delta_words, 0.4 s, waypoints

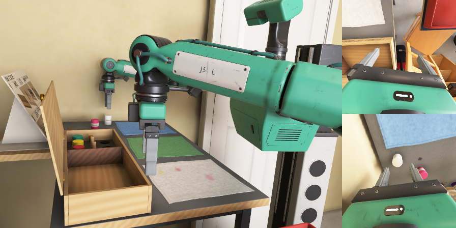R -312 250 1360, 0 100 0, 36 0 -93, 57. L -34 200 527, 0 100 0, 14 0 -99, 110. Base. Camera 351, 1 20 98, 100 -6 0

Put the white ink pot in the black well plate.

R left 1 down 12 away 8 tipaway 0 close 1 L right 0 tipaway 0
